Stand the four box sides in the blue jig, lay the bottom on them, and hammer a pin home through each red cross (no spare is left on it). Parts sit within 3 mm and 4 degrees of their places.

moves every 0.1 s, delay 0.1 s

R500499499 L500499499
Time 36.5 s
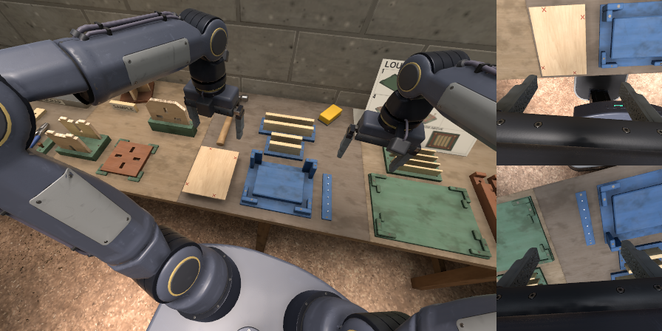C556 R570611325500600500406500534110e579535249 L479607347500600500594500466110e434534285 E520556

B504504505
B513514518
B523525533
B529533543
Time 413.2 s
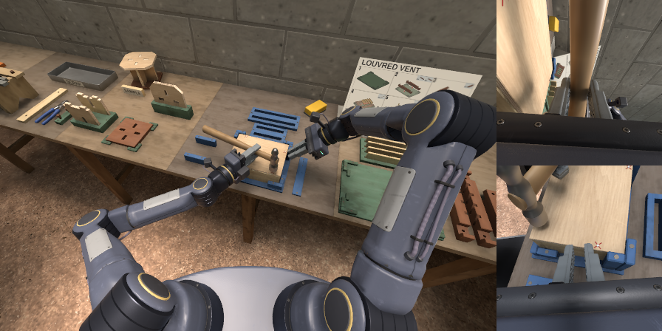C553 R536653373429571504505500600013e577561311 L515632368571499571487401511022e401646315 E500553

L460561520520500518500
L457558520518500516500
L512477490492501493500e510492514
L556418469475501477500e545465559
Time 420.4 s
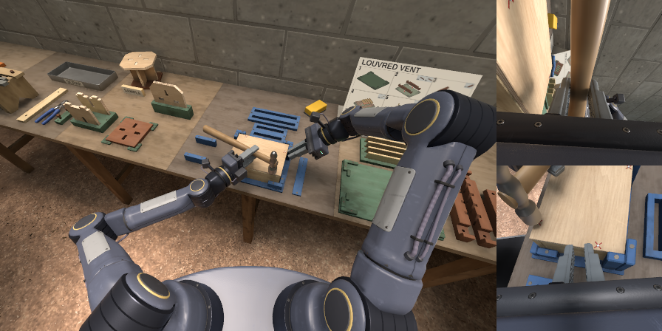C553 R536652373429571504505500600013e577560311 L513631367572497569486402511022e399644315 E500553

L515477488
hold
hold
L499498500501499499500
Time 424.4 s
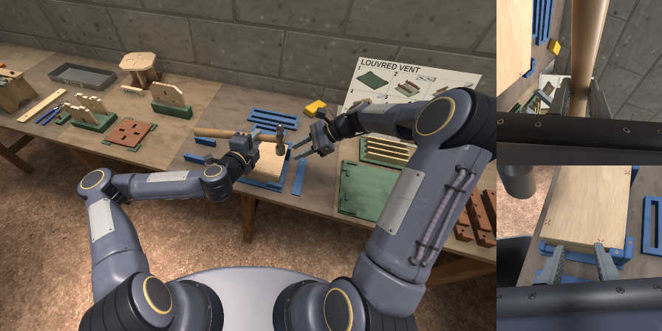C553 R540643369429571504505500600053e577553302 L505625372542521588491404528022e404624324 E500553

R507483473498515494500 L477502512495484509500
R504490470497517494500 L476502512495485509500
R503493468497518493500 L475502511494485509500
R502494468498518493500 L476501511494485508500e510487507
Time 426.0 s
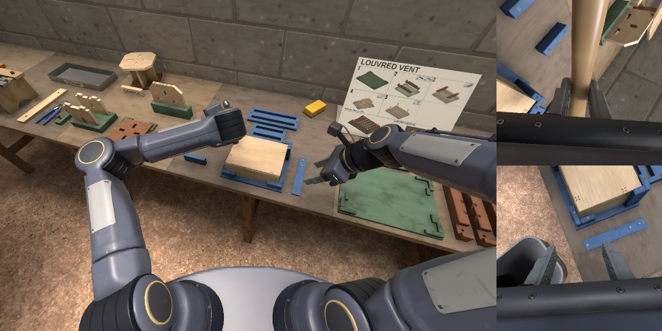C553 R544633340456585531558500582060e576535260 L466631392464565567456425549022e413601329 E500553

L482501507494486494500e503485498
L486499504496490495500e503489499
L491499502498494497500e501493499
L497498500499497499500e502496500
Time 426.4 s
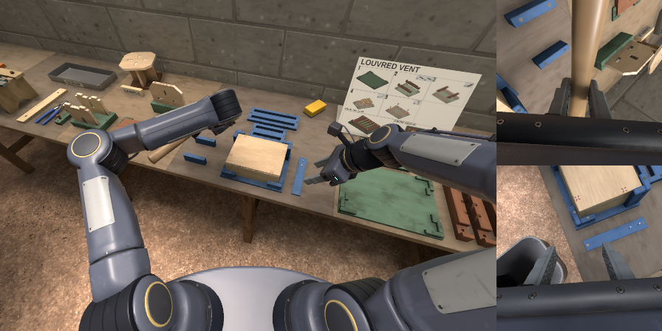C553 R544633340456585531558500582060e576535260 L459632395458573554442432545022e414596328 E500553

hold
L501498499501500500500
hold
hold
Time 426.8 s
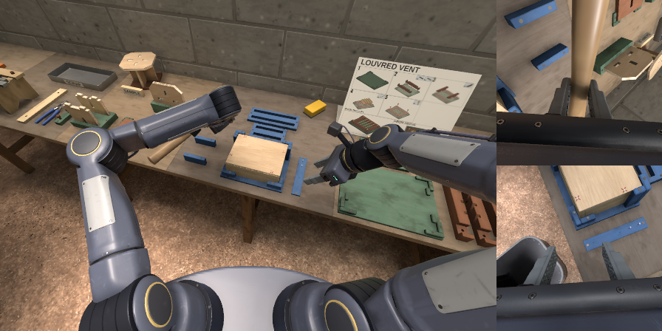C553 R544633340456585531558500582060e576535260 L459632395457573553441433545022e415596328 E500553

L500498498 B502501499
B508505494
R500499499 B518512485
B529520476
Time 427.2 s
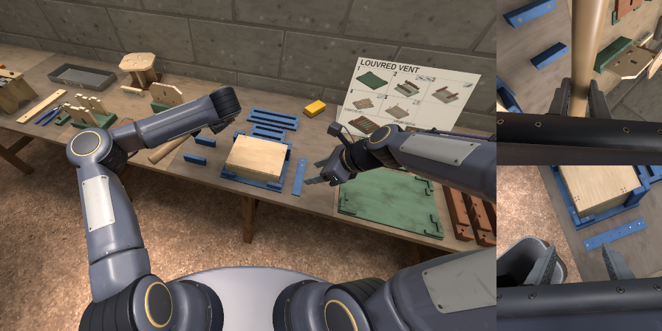C553 R544633340456584531558500582060e575535261 L458632395457573553441432545022e414596331 E500553

B538526469
B546531464
B551534460
B555536456
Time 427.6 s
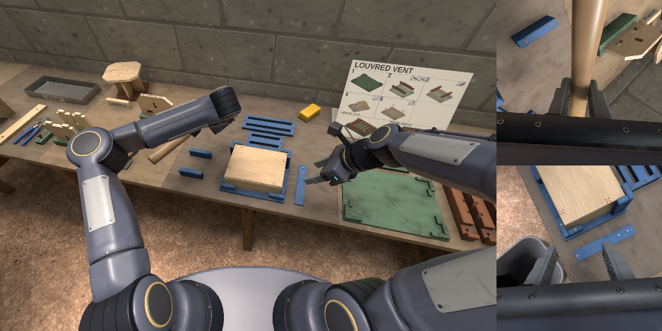C553 R544633340456584531558500582060e574535262 L458632395457573553441433545022e414596333 E500553

B555535455
B553534458
B548532462
B541528467
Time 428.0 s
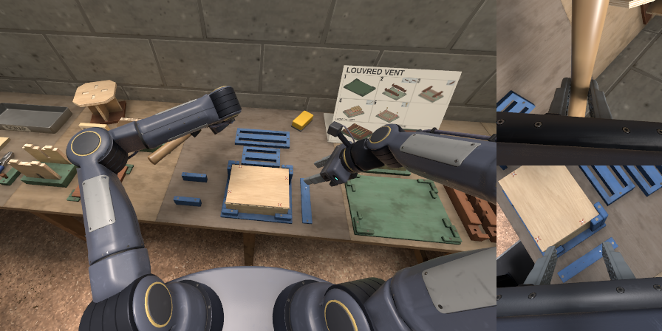C553 R545633340456585531558500582060e575535260 L459632395457573553441433545022e414596331 E500553

B533522473
B525516480
L501498499 B513508489
hold
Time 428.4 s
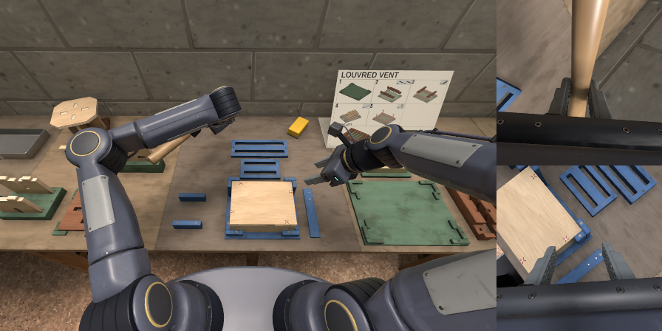C553 R545633339457585531558500582060e576535258 L459633394457573553441433545022e415596328 E500553

hold
hold
hold
hold
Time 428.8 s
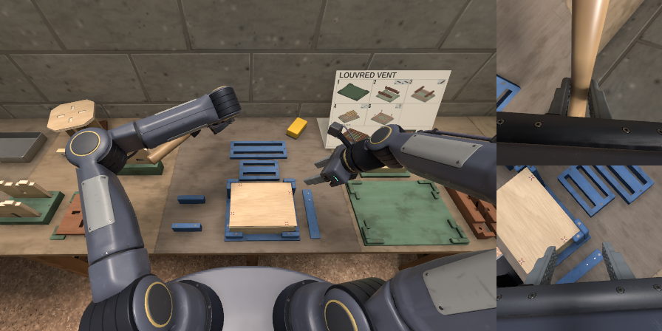C553 R544633340456584531558500582060e576535260 L459632395457573553441433545022e414596328 E500553

hold
hold
L498500500499498498500
L496504502497495497500e504497501
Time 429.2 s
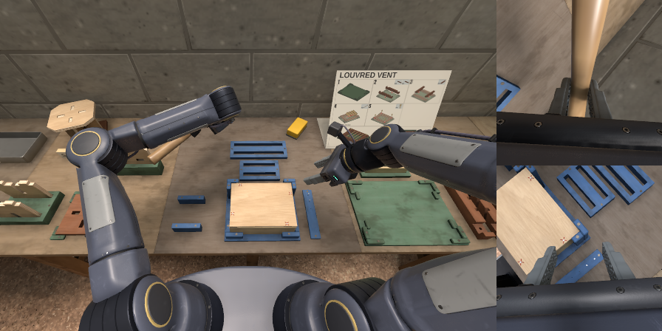C553 R545633340456585531558500582060e576535260 L459632395457573553441433545022e415596328 E500553

L494508506494492494500e507495502
L492509508492489492500e509500504
L490511510490487490500e510508506
L491512510489487490500e514510508
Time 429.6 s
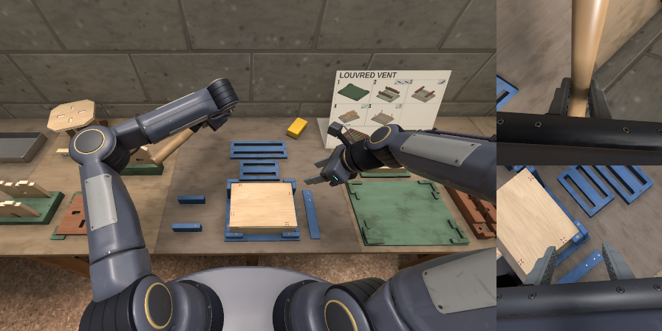C553 R545633340456585531558500582060e576535260 L456637398458582538429443543022e418596330 E500553

L491512510490487491500
L491512509491487490500
L491511510494487489500
L492510512498487488500
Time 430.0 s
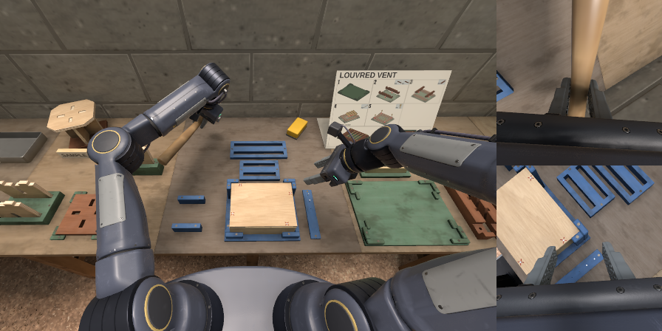C553 R545633340456585531558500582060e576535259 L452643403465592517415461535022e424600333 E500553

L493510513502488487500
L493510513504488486500
L492511513504487485500
L494512513504487485500
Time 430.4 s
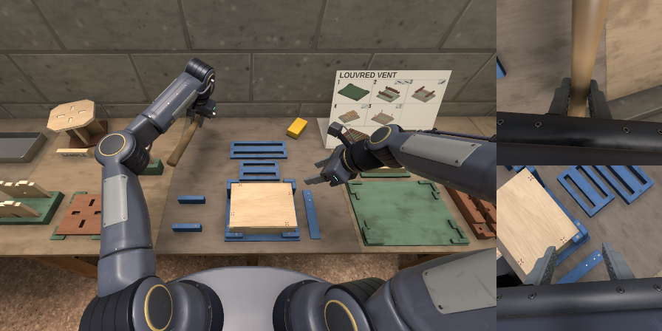C553 R545633340456585531558500582060e576535259 L449648408480597513404478518022e423605333 E500553

L495514513504487485500
L497517511504488486500
L495529512503492491500
L495539513
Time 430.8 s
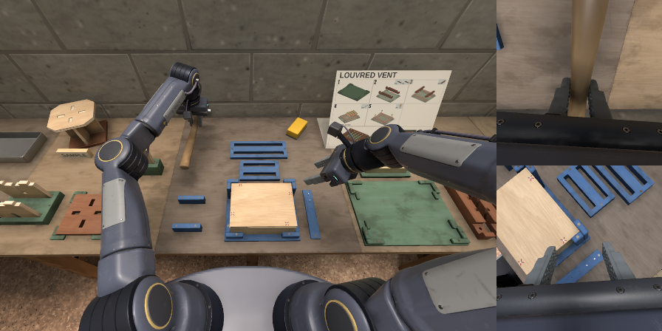C553 R545633340456585531558500582060e576535259 L447656414498599516400498499022e420611333 E500553

L498535509
L500524505
L500510501
hold
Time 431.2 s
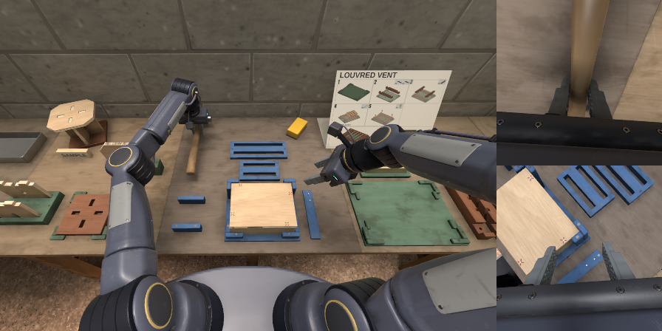C553 R545633340456585531558500582060e576535259 L446670418499599516400499498022e423617333 E500553

hold
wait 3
L501496499
hold
hold
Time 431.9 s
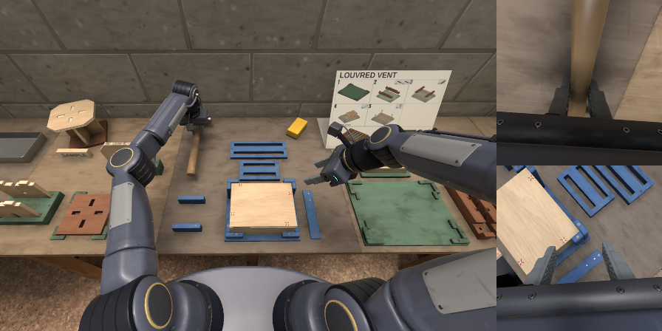C553 R545633340456585531558500582060e576535259 L446670418499599516400499498022e423617333 E500553

hold
L499503499
L499509499501500500500
L499511499
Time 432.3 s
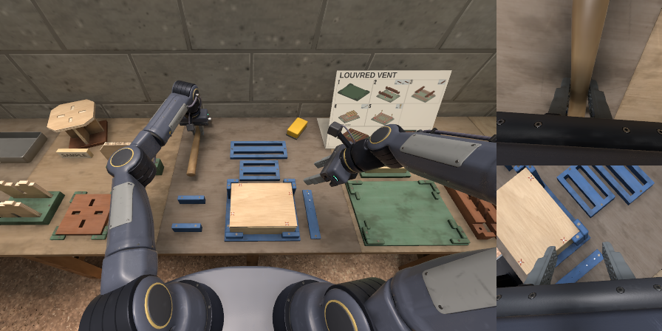C553 R545633340456585531558500582060e576535259 L446672418499599516400499498022e423618333 E500553

L500508500
L499505500
L500503499
hold
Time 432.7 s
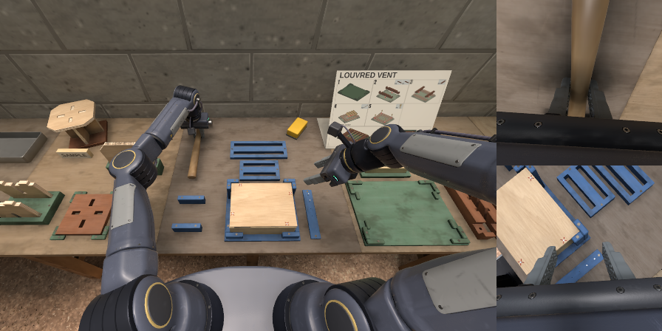C553 R545633340456585531558500582060e576535259 L445675418499599517400499498022e423620333 E500553

L500500499500500500533
hold
hold
L500499499501500500500
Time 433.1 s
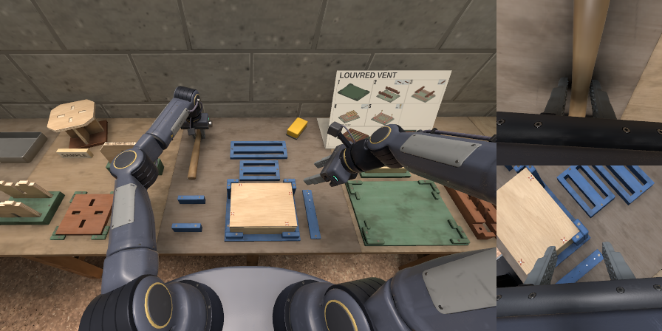C553 R545633340456585531558500582060e576535259 L445675418499599516400499498043e423620334 E500553

hold
hold
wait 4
L500500498
hold
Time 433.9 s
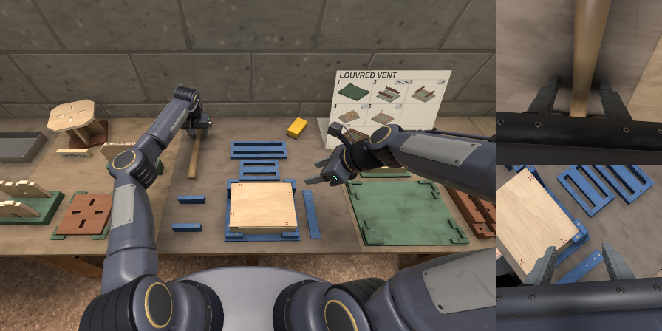C553 R545633340456585531558500582060e576535259 L445676418499599517400499498055e423620333 E500553

hold
L500491498
L500481496
L500466493
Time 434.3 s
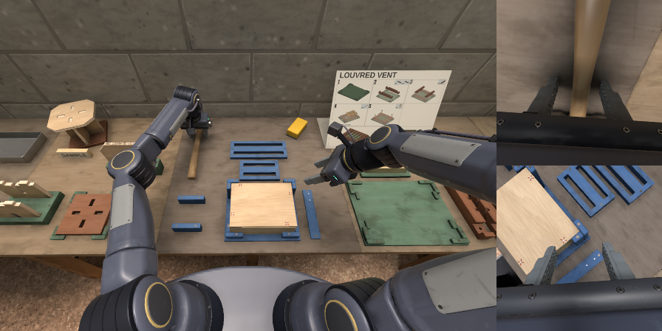C553 R545633340456585531558500582060e576535259 L446672418499599517400499498055e422618333 E500553

L500455488500500500515e489482496
L502451479e482481493
L504454470e477482491
L504460464
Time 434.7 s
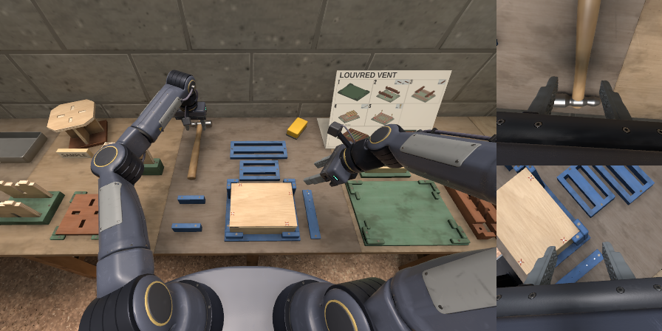C553 R545633340456585531557500582060e576535260 L446654410499598517400499498062e414610330 E500553

L505465462
L504475470
L503483480
L501492490
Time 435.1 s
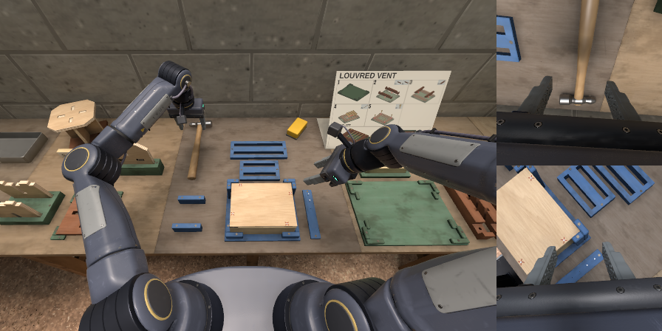C553 R545633340456585531558500582060e576535260 L448643398499598517400499499070e406606326 E500553

hold
L500499498
hold
hold
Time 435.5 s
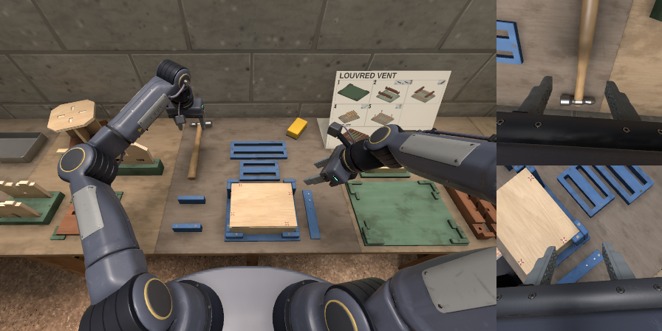C553 R545633340456585531558500582060e576535260 L448642397499599517400499498070e405605325 E500553

hold
hold
hold
hold
